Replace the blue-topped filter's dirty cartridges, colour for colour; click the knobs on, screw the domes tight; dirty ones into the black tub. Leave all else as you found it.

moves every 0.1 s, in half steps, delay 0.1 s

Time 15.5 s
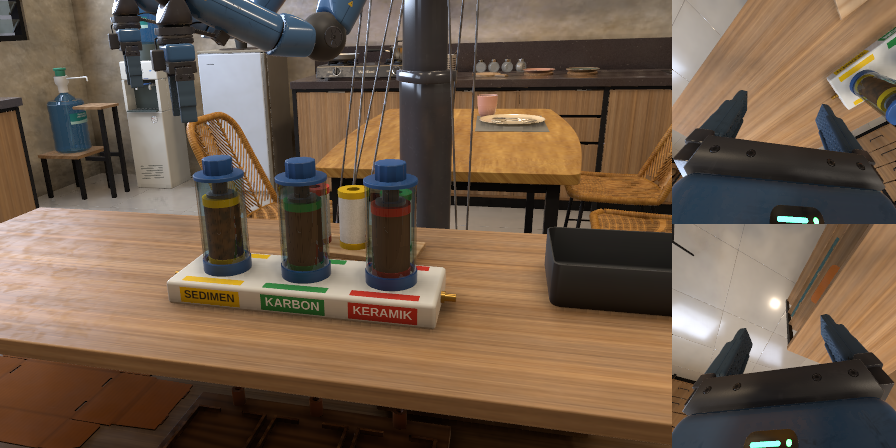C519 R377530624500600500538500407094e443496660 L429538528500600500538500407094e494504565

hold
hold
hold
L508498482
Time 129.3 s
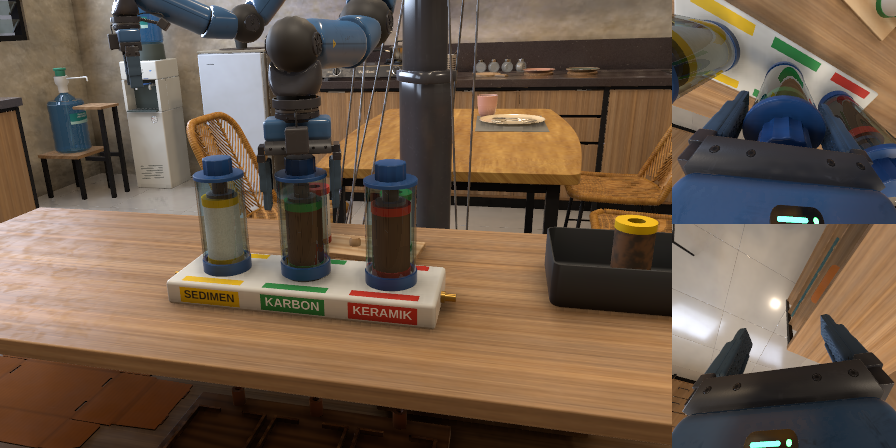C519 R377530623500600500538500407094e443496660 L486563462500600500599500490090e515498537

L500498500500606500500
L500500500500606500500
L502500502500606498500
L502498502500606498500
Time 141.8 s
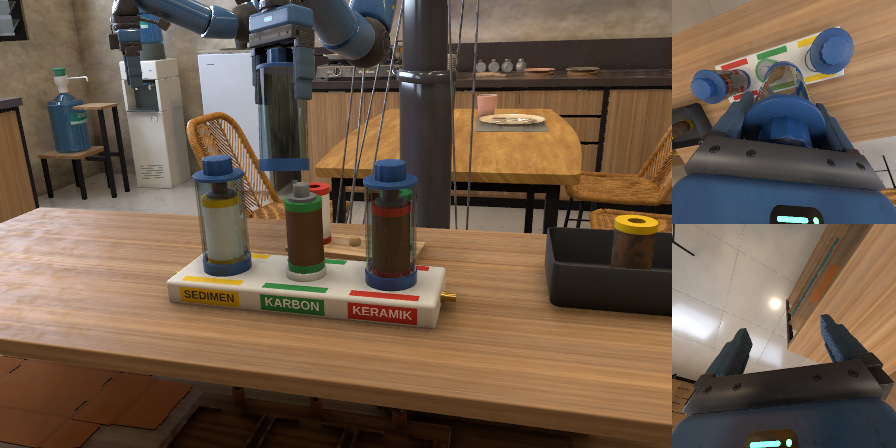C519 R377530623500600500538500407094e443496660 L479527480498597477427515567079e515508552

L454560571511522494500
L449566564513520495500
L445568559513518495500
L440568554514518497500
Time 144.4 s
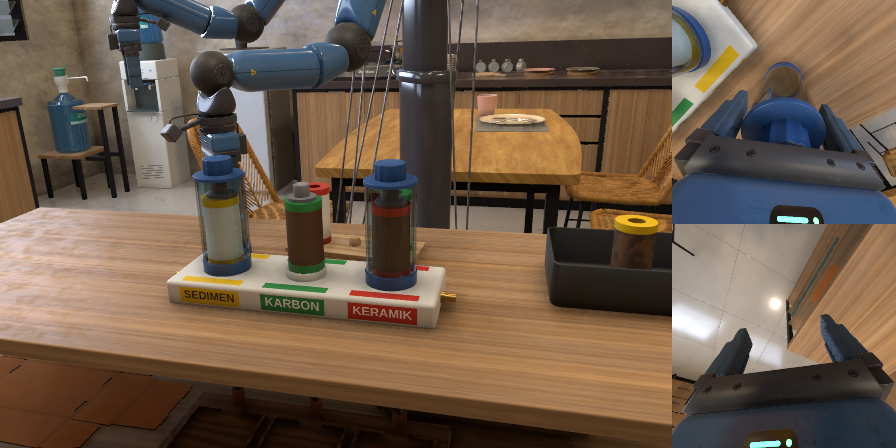C519 R377530623500600500538500407094e443496660 L447575512500600500459500591094e507510564

L500430500
L502418498500498500500
L510422490500494500500
L520434477502490502500
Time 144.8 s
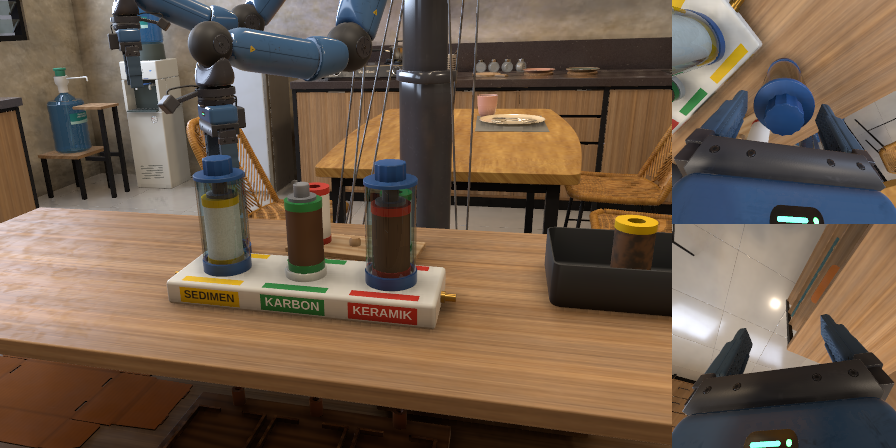C519 R377530623500600500538500407094e443496660 L448561512500600500458500591094e507510564

L533454456502486502500
L546470439502482500500
L558484428502480500500
L563492421500480498500
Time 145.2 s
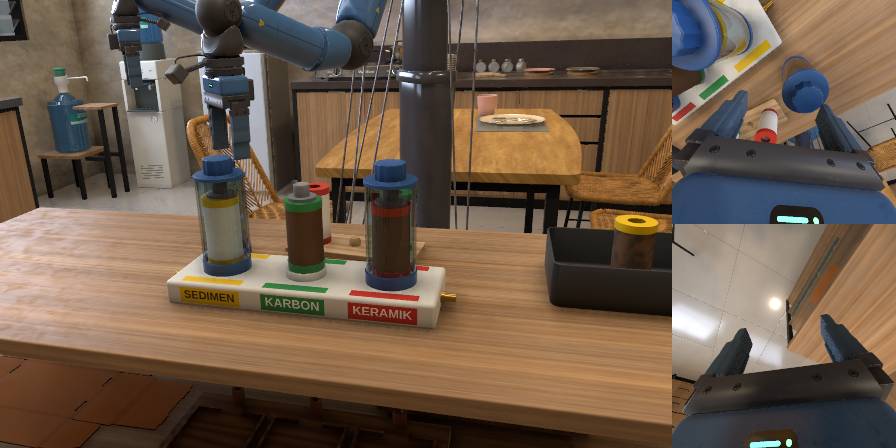C519 R377530623500600500538500407094e443496660 L454550503499600501449499586094e508509559

L564498417498478498500
L564500417498478498500
L564500417500478498500
L564500417498480498500
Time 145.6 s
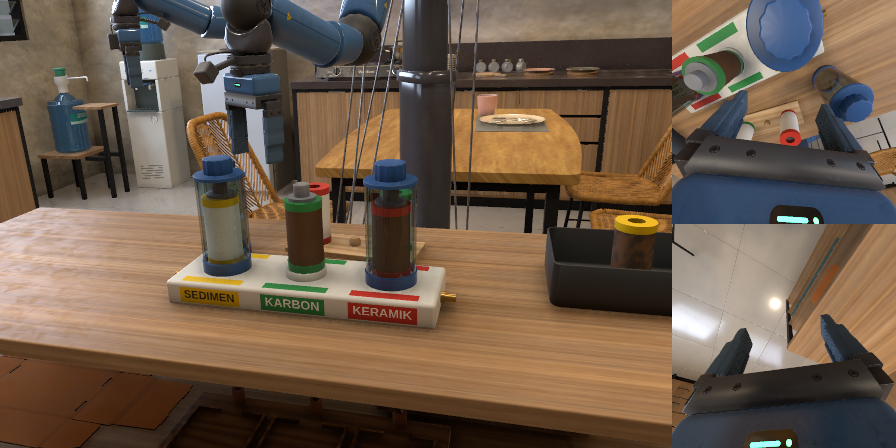C519 R377530623500600500538500407094e443496660 L468549485499600501435499576094e511506550

L563502421498480500500
L556504428498482500500
L543502446500486498500
L529502463500490498500
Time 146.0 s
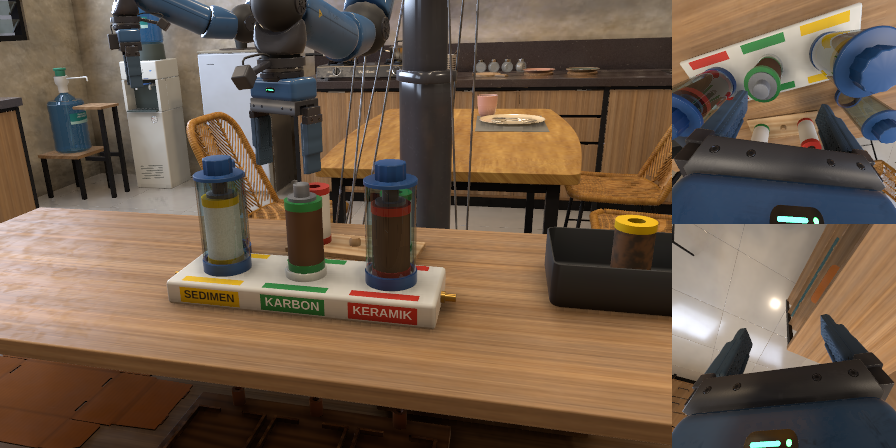C519 R377530623500600500538500407094e443496660 L482550467499600500425499566094e514500540

L512500481
L503500497
hold
hold
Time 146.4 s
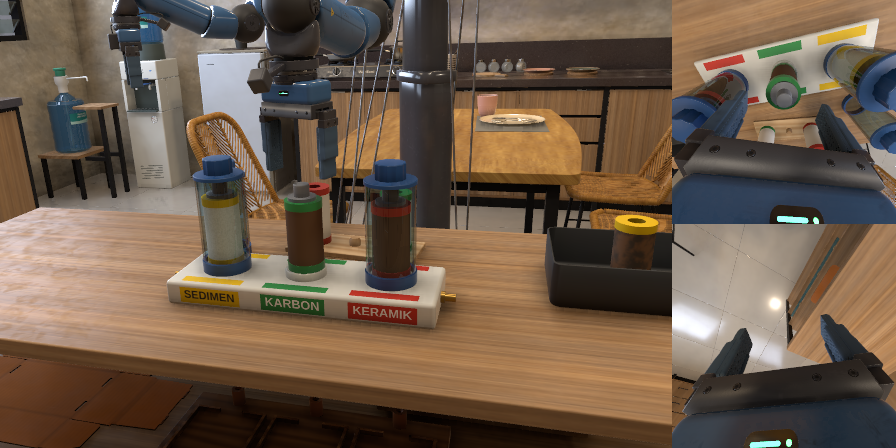C519 R377530623500600500538500407094e443496660 L486550462500600500422500562094e515498536

hold
hold
L500518500500500500460
L500534500500500500460
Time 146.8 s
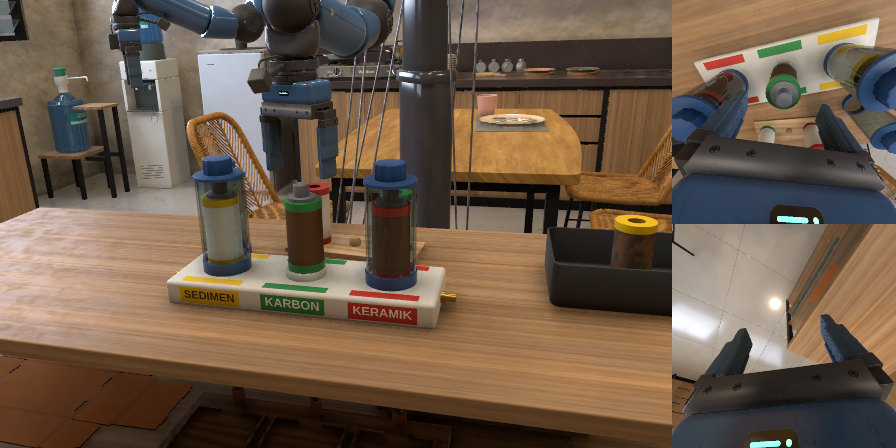C519 R377530623500600500538500407094e443496660 L486551462500600500422500562094e515498536

L500538500500500500460
L500530500
L500516500498500502469
hold
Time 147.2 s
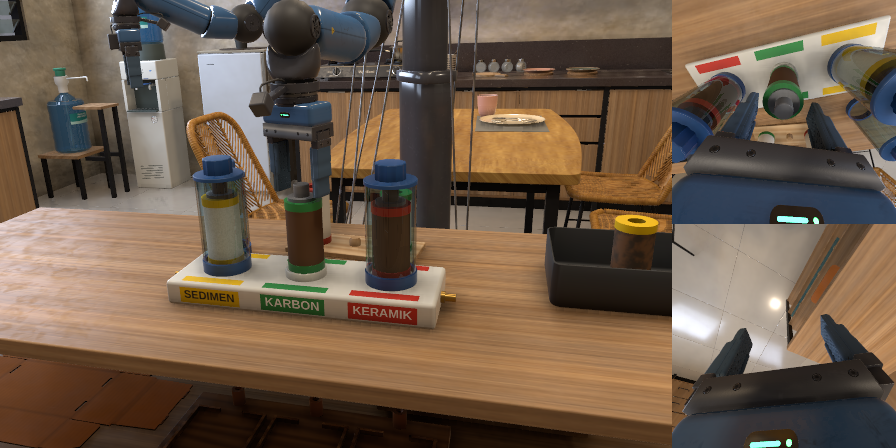C519 R377530623500600500538500407094e443496660 L486558462500600500422500562059e515498536

L502498500500500500500
hold
hold
hold
L500500500500500500460
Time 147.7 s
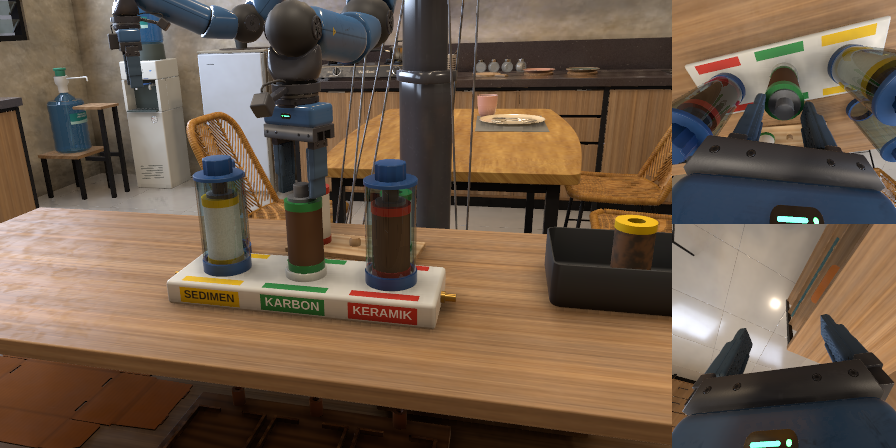C519 R377530623500600500538500407094e443496660 L486558462500600500422500562050e515498537

L500500502500500500460
L500498502500500500464
hold
hold
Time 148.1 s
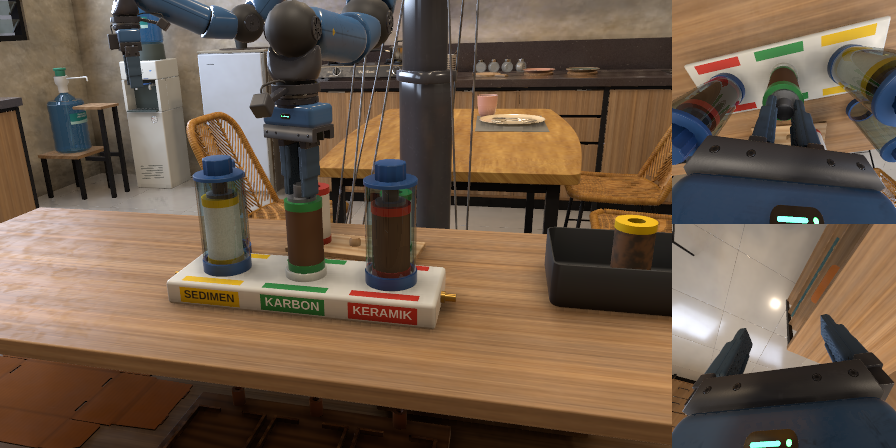C519 R377530623500600500538500407094e443496660 L486558462500600500422500562023e515498537

hold
L500484500
L500460500
L500448500
L503464503
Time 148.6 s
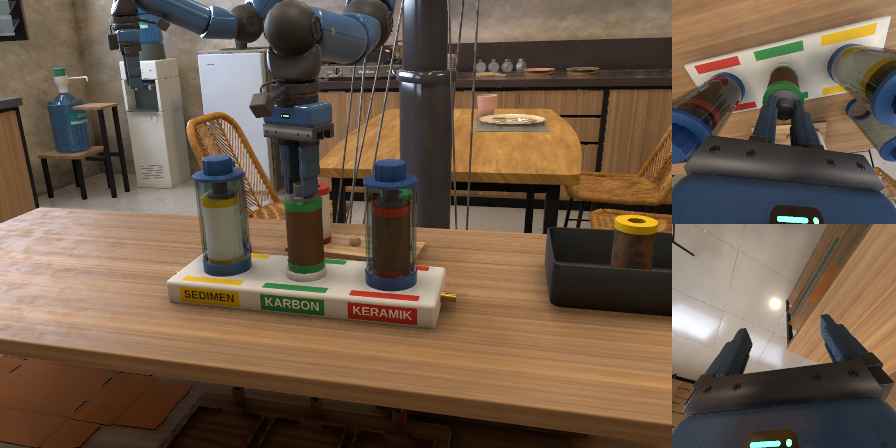C519 R377530622501600500538500407094e443496660 L485556462500600500422500562023e515499537

hold
hold
hold
hold
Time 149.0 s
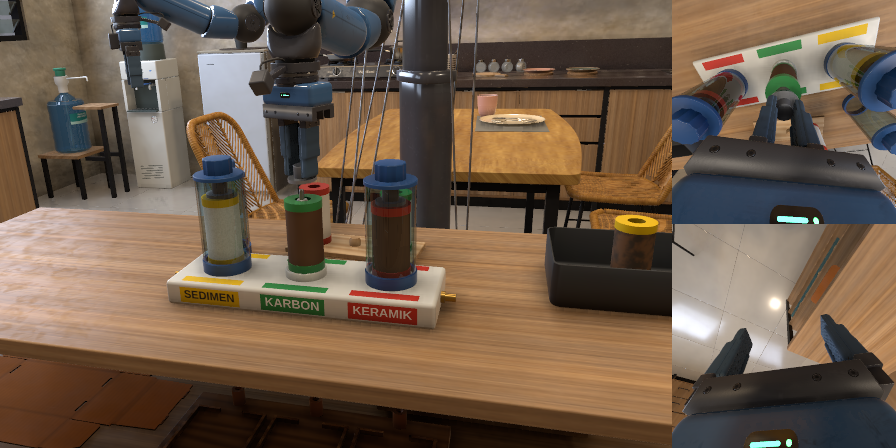C519 R377530623500600500538500407094e443496660 L486551463500600500422500562022e515498537

hold
L500498500
L500498500
hold
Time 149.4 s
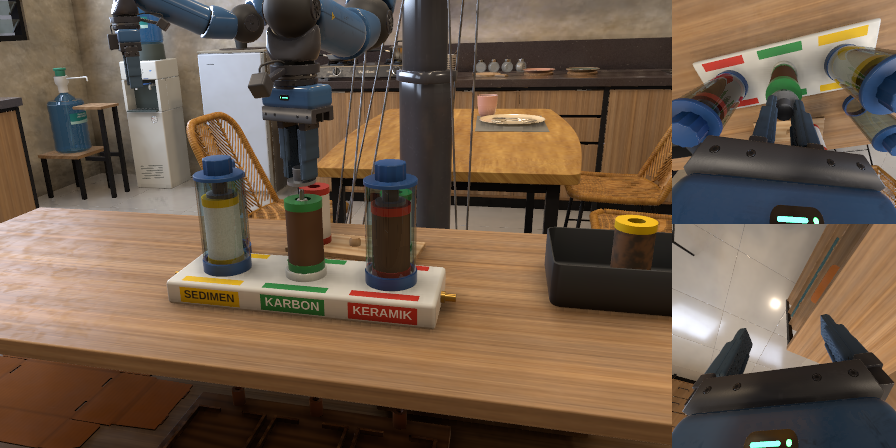C519 R377530623500600500538500407094e443496660 L486552462500600500422500562022e515498536

hold
hold
L500486508
L500476520
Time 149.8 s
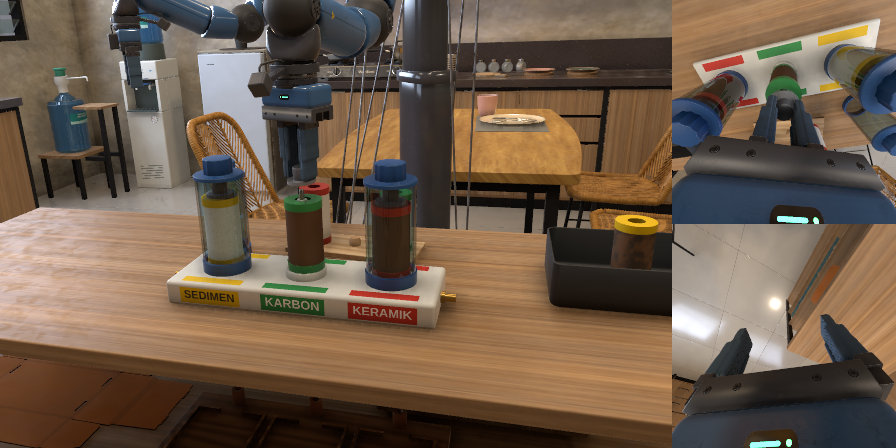C519 R377530623500600500538500407094e443496660 L486552462500600500422500562022e515498536

L503492542500502500500
L505518560
L506546574502504500500
L504566577502506500500
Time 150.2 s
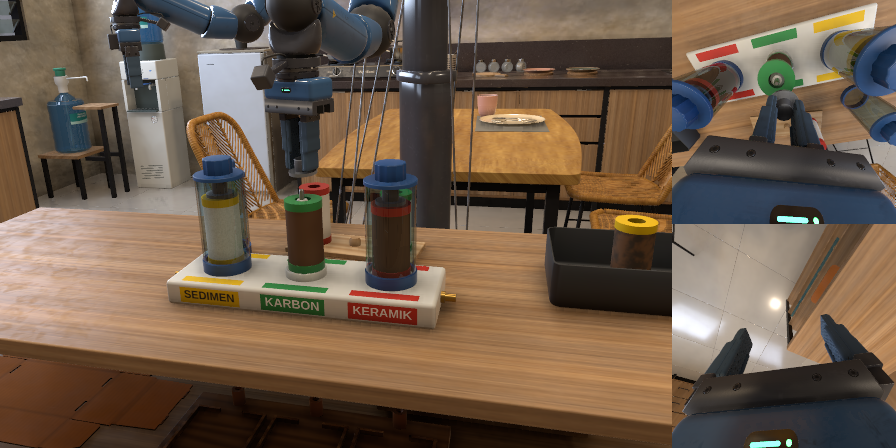C519 R377530623500600500538500407094e443496660 L486551470500600500422500563022e517503544

L504584565500506500500
L503594553500506500500
L504600546
L505600542500504500500
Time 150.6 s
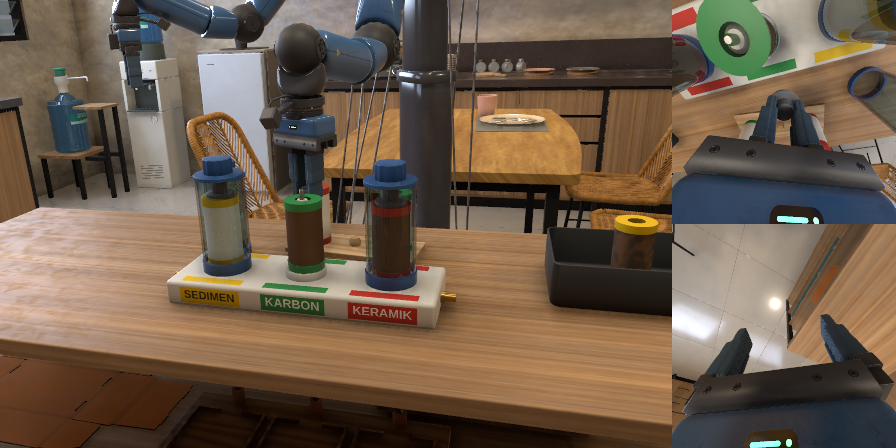C519 R377530623500600500538500407094e443496660 L487568485500600500425500567022e521511557

L504598536498504500500
L502592530498504500500
L502574520
L501552506
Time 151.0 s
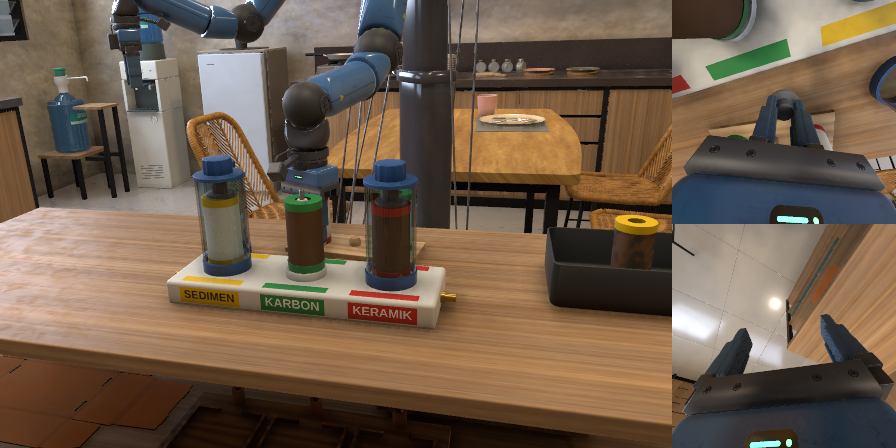C519 R377530623500600500538500407094e443496660 L488590493500600500427500569022e522513562

L500534500
L500520500
L502508500
hold
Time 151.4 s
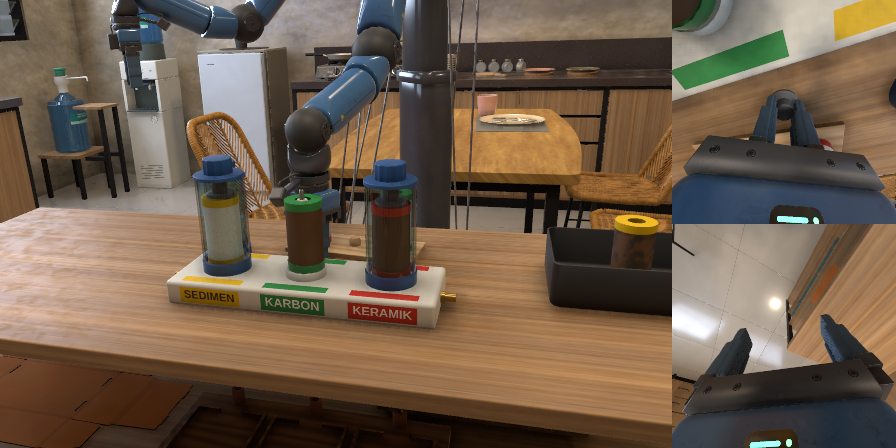C519 R377530623500600500538500407094e443496660 L488599494500600500427500569023e522512561

hold
hold
L500504502502500500540
L500504502502500500540
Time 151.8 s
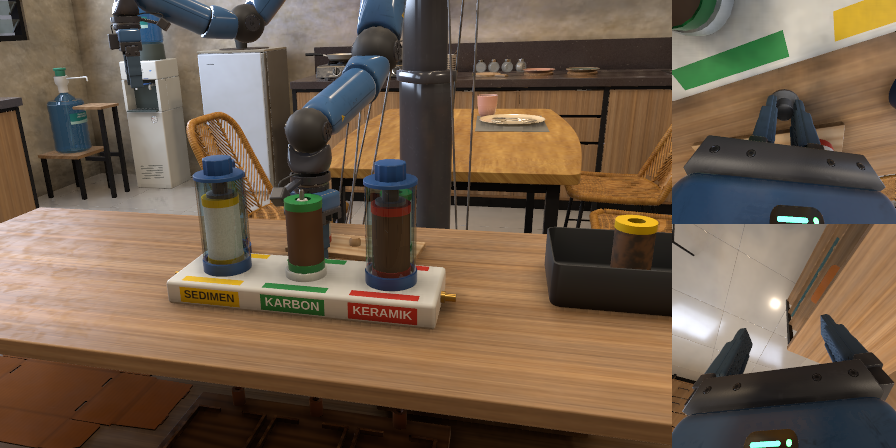C519 R377530623500600500538500407094e443496660 L488599494500600499427500569022e522512561

L502504502500500500540
L502504500500500500540
L500502500500500500540
L500498500500500500531
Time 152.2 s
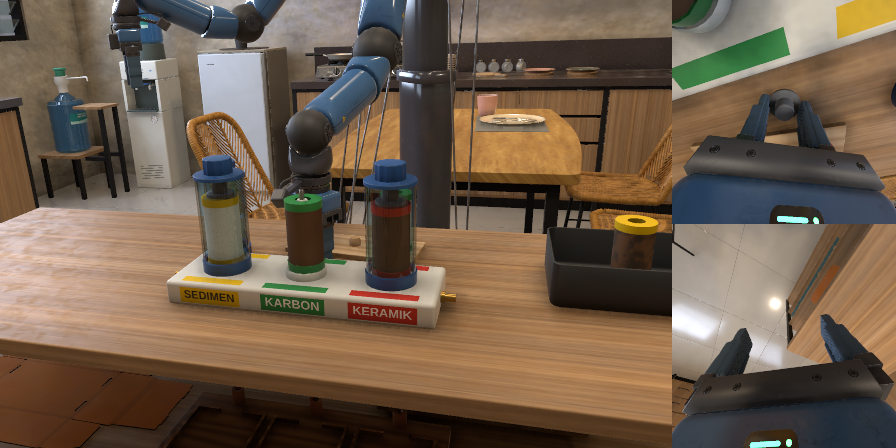C519 R377530623500600500538500407094e443496660 L488600494500600500428500569047e522513561

hold
L500498500
L500496500
L500478500
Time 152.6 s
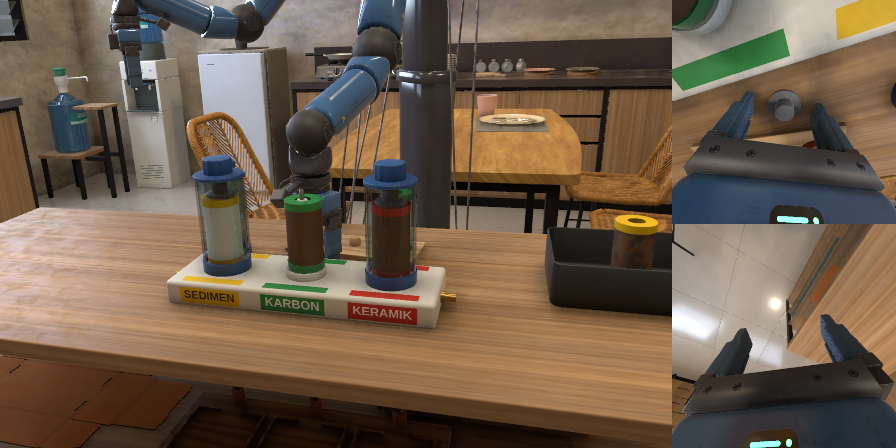C519 R377530623500600500538500407094e443496660 L488599494500600500428500569078e522513561

L500458498
L503440487500498500500
L507426474
L510420459502496498500
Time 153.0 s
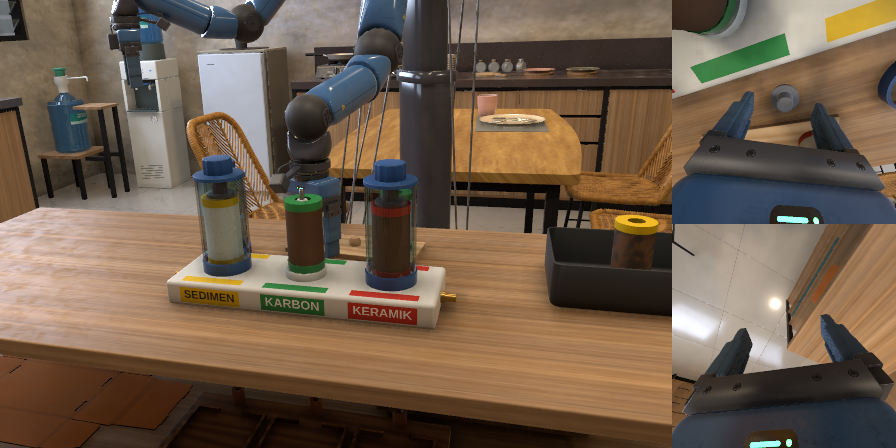C519 R377530623500600500538500407094e443496660 L488591493500600499427500568078e523513563

L511422448502494498500
L512424440500494500500
L509426439500494500500
L507426439500494498500
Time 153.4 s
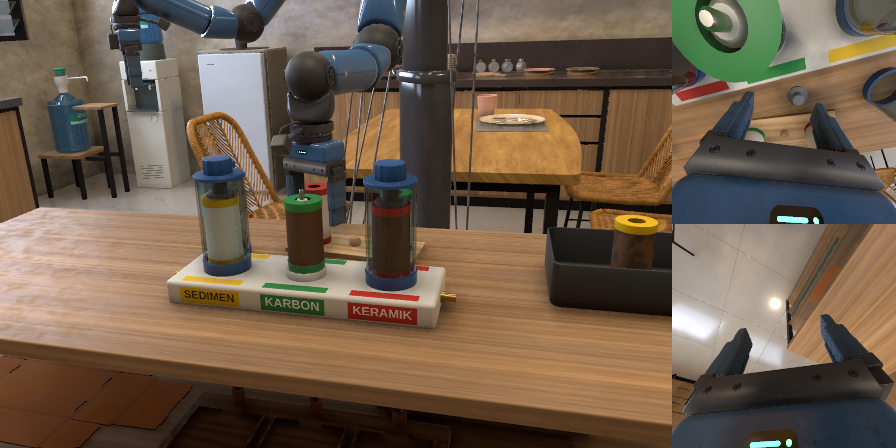C519 R377530623500600500538500407094e443496660 L490574482500600500425500566078e522511556

L502432442500494498500
L490448445500496500500
L479464449
L473482459500498502500
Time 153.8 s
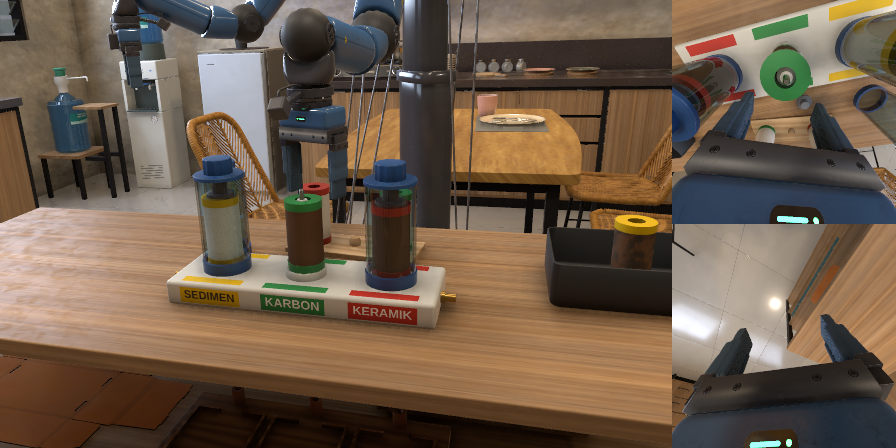C519 R377530623500600500538500407094e443496660 L490560469501600500422501563078e519504544

L475494469
L486500485
hold
hold
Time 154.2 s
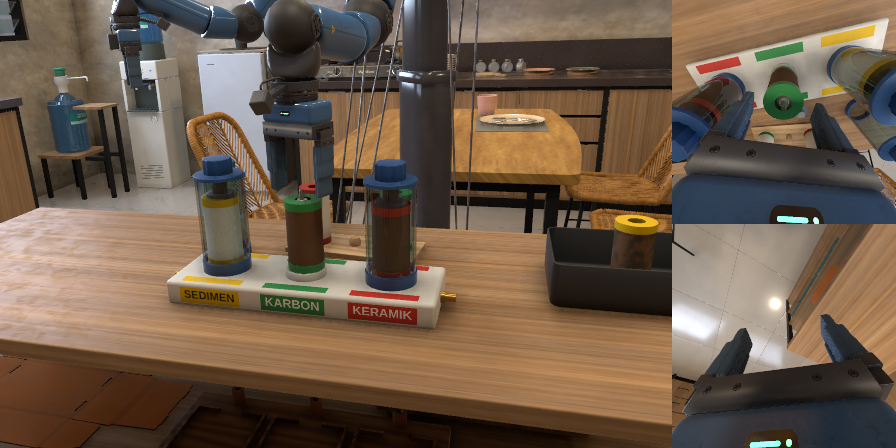C519 R377530623500600500538500407094e443496660 L485557462500600500421500562078e515498536

hold
hold
hold
hold
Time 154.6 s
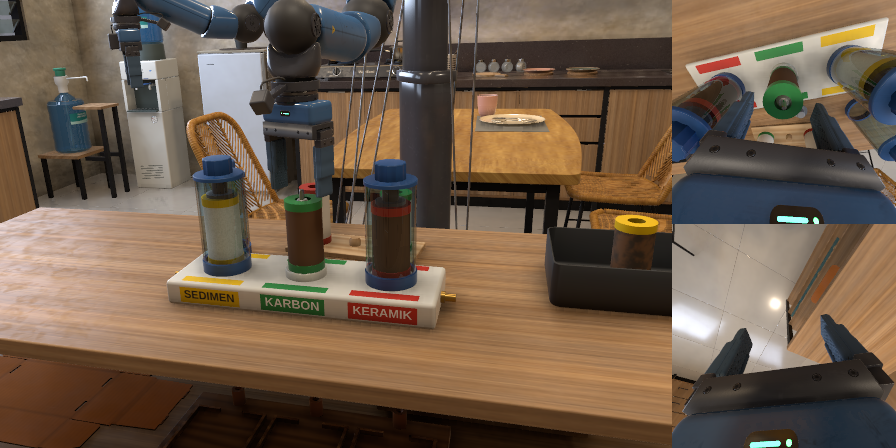C519 R377530623500600500538500407094e443496660 L486557462500600500421500562078e515498537

L500498502
hold
hold
hold
